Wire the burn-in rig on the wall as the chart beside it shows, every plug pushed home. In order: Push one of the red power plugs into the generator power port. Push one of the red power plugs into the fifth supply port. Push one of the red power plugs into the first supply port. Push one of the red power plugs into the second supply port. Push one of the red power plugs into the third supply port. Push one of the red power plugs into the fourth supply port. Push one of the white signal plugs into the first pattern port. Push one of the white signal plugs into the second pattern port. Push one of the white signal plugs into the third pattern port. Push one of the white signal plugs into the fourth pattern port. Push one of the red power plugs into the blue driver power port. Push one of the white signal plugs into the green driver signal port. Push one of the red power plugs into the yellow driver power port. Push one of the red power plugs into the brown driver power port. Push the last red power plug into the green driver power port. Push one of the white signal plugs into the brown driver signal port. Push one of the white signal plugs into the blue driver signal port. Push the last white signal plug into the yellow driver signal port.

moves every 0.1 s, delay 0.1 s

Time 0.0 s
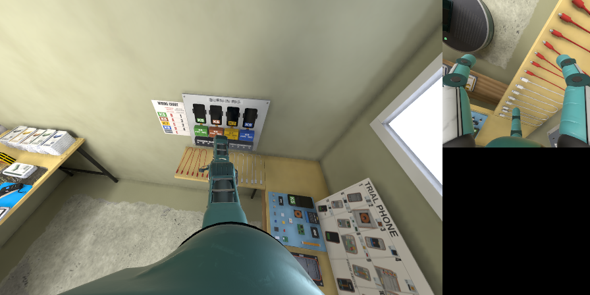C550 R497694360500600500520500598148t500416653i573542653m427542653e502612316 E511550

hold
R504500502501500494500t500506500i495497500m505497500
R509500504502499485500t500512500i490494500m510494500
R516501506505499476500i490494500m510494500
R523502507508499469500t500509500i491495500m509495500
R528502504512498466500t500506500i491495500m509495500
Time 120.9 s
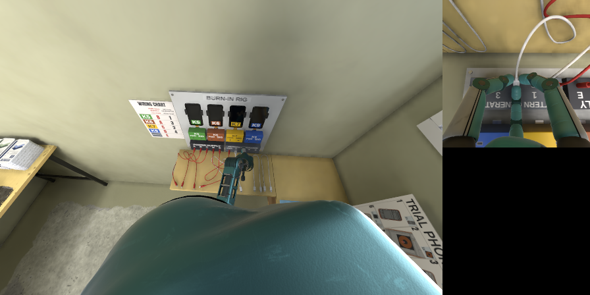C557 R533689361505565576416462538012t500486652i512507651m486508651e498646260 E470557

R500495500505500500500t500508496i489494495m507496496
R500495500509500499500i490494495
R500496500512500499500t500508497m502499499
R500498499512500499500i491495495
Rt500505498i494496497m496502502
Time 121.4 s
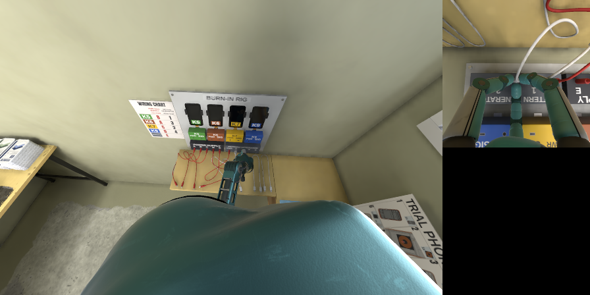C557 R533687361506555583415458534008t500486652i512507652m493504647e497647256 E470557

R500501501502500500500t500504499i496498499m494503503
hold
hold
R500500501500502500500t500505498i493496497m501499500
R500500502t500510495i487492493m508496496
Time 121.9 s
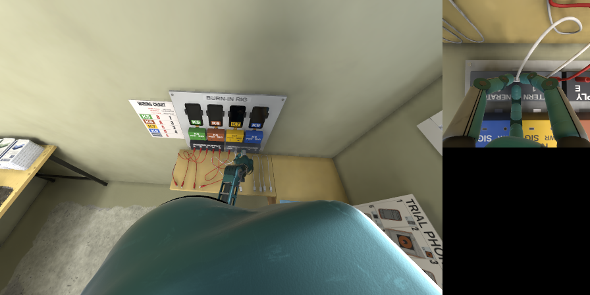C557 R533687361506550586415457531013t500486653i513508653m487507651e496647253 E470557

R499500503500501500500t500516491i480488487m515492491
Rt500521488i474485482m519489487
R500499503t500522487i472484480m516491489
Rt500523487i471483479m512493491
R500499504t500523486
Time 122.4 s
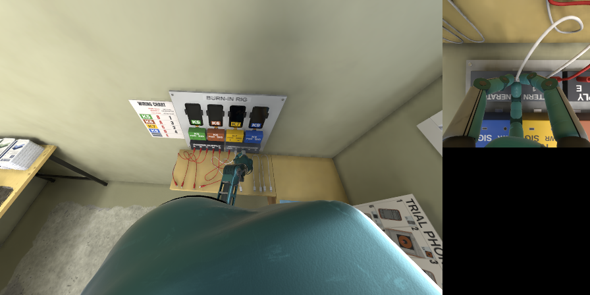C557 R532686361508550586416457533003t500487652i512507652m498501645e496647254 E470557

R501500506
R501500508
R501499510
R500499512
R500499513
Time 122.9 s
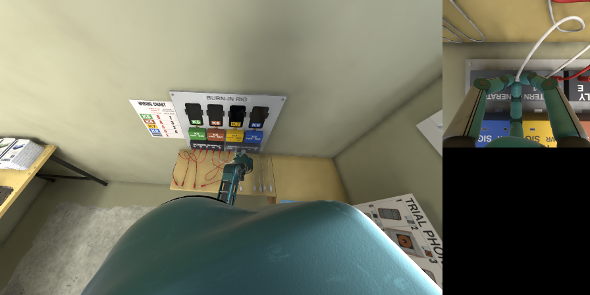C557 R533686363508550586416457533003t500487652i512507652m498501644e497647256 E470557

hold
hold
R500499510
R500499511501501500500
hold
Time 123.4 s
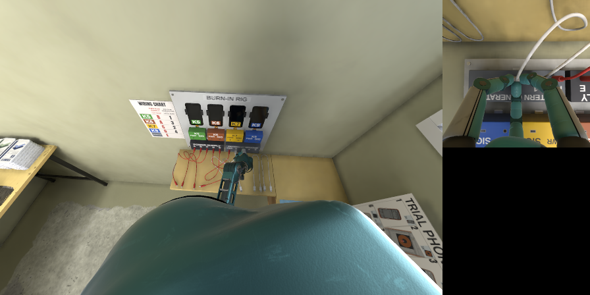C557 R533686364508551586416457533002t500487652i512507652m499501644e497647257 E470557

R500500511
hold
hold
R500500505
R500500500
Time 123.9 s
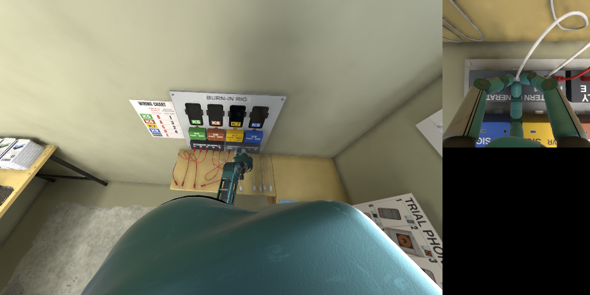C557 R533686364509551586416457534002t500487652i512507652m499501644e497647258 E470557

R500501498
R500500497
R500500497
Rt500518491i477487485m505497497
Rt500519490i476486484m506496496
Rt500521488i473485481m509495494
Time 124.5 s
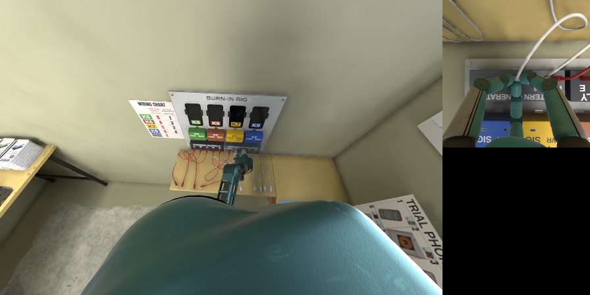C557 R533686362508550586416457533002t500487652i512507652m499501644e496647254 E470557

Rt500519490i476486484m506496496
R500500499t500513493i482490489m501499499
Rt500502497i495497496m492505504
R500500500t500494500i504502500m485509508
R500500499t500494500i505503500m485509508
R500499493t500494501
R499497487t500497500i504503500
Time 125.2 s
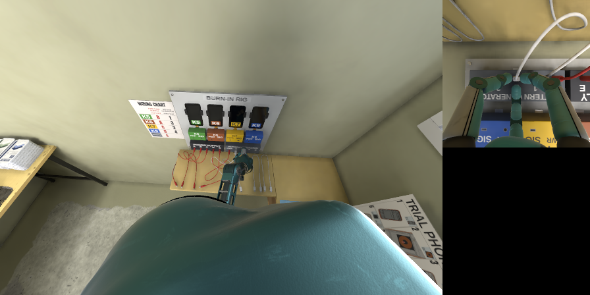C557 R533686362509550586416457533018t500482652i515509652m485508652e496647255 E470557

R499490481t500499500i504502500m499501500
R499484477500501501500t500501500i502501500
R500483480499507506500i499500500
R502486486498515513500
R505489488500522519500
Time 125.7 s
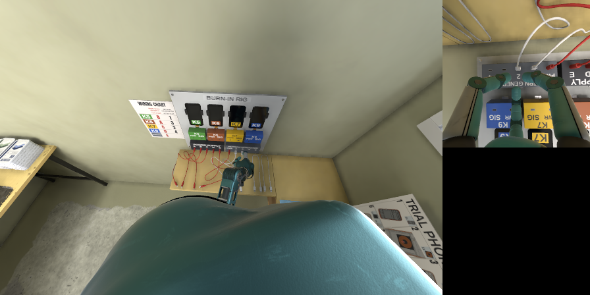C557 R533679352512552585422452540023t500480653i518510652m483510652e494647247 E470557

R507490486502527523500
R509492485505529524500
R510494486506530523500
R511497487507530523500
R513498487507531523500
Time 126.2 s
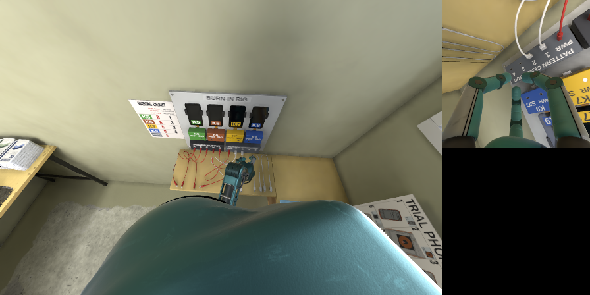C557 R538675344532554577478425562022t500481653i517510652m483510652e495647249 E470557

R513500487507531522500
R513500488508530522500
R513499488508530522500
R513499487508530522500
R513500487507530523500
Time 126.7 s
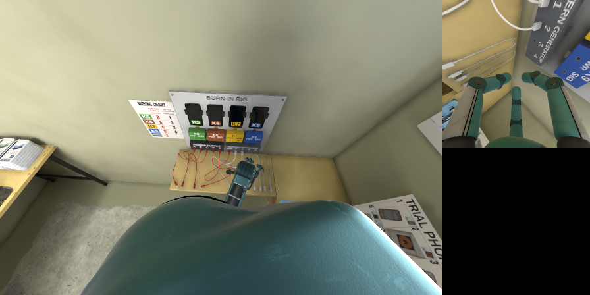C557 R545675336549561562544421543022t500481653i517510652m483510652e497647252 E470557

R513501487506530523500
R513503486505531523500
R513505485503531523500
R513509485501530523500
R513513485499530524500
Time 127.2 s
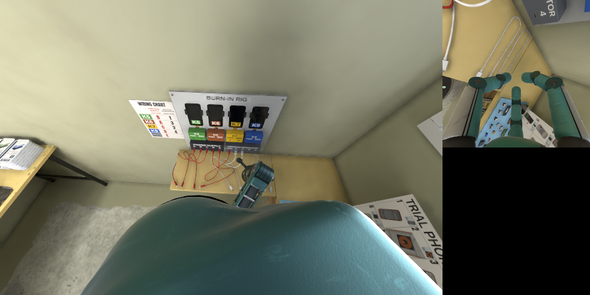C557 R552677327548579539586449496022t500481653i517510652m483510652e501647255 E470557

R512519485495529525500
R512525486492527525500
R512529488489523524500
R510531491487519523500
R507529493488513519500
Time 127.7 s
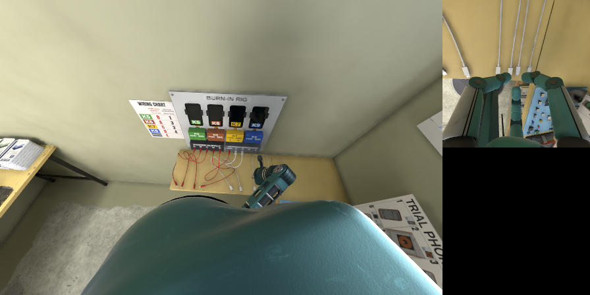C557 R558691319518598508588487454022t500481653i517510652m483510652e512644262 E470557

R505523495490507515500
R502513497494503509500
hold
hold
hold
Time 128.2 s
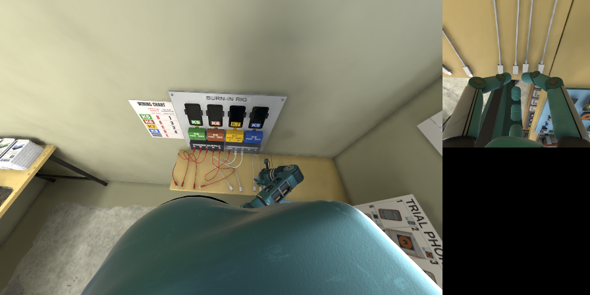C557 R559699317499600495584498446022t500481653i517510652m483510652e522639269 E470557

R499512502500501499500
R500522504500503500500
R500521503
R500514502500501500500
R499509500
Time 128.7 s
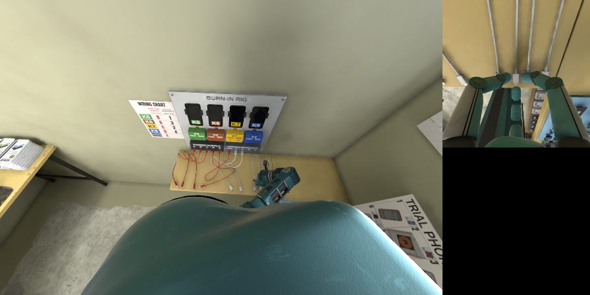C557 R558707318499600495583498444022t500481653i517510652m483510652e523639270 E470557

R500505500
R499505498
R499505497i502501502
R499505497
Ri504502503
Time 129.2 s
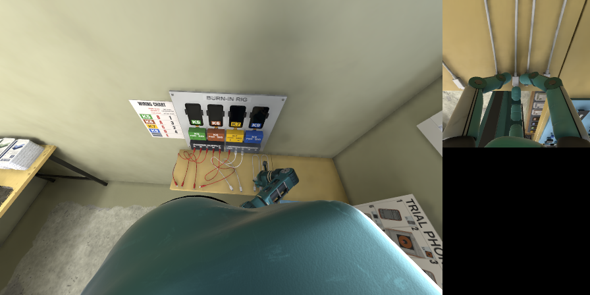C557 R559708318500600495583497444020t500481653i513508650m483510652e523639270 E470557

Ri506504504
Ri508504505
Ri509505505
R500500498i510506506
R500494498i511506506
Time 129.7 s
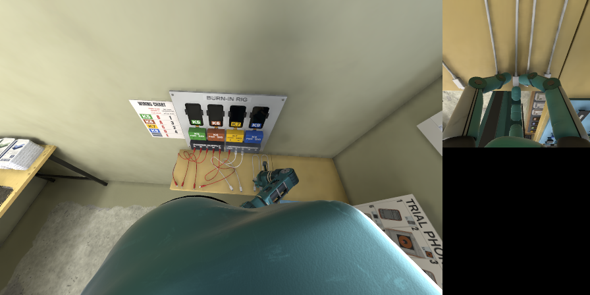C557 R559708318500600495583497444019t500481653i513507651m483510652e523639270 E470557

R500483499i511506505
R500471501i502501500
R500475501i496498497
Ri495497497
R499500500i496498498
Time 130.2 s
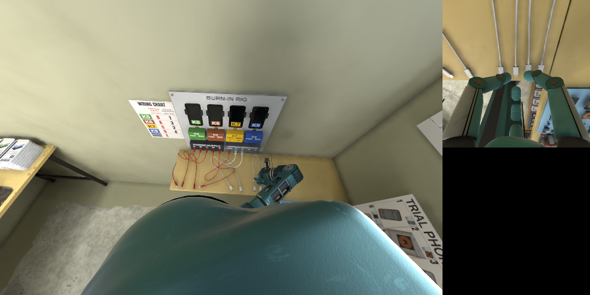C557 R559699318499600495583498444024t500481653i520512654m483510652e522639269 E470557

hold
hold
hold
R500511501500501500500
R501522501
